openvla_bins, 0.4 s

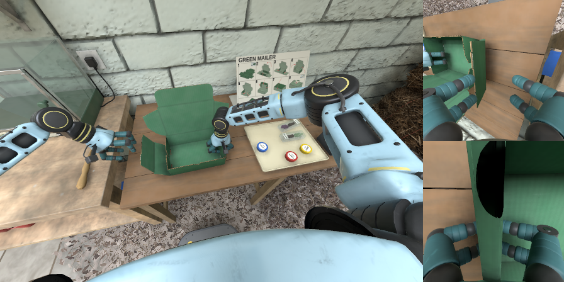R 39 46 703, -1 58 81, -97 18 -14, 3, tips 19 -11 107, 19 8 106, -19 8 107, -19 -11 107. L -318 39 544, 46 42 78, -85 45 26, 54, tips 18 35 118, 19 -35 118, -19 -35 118, -19 35 118. Base. Head -12 54. Camera 594, 0 -59 -81

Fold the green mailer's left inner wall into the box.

128 128 128 128 128 128 0 128 128 128 128 128 128 128 128 128 128 128 128 128 138 141 126 123 133 125 128 128 128 128 128 128 128 128 128 128 128 128 128 128 128 128 128
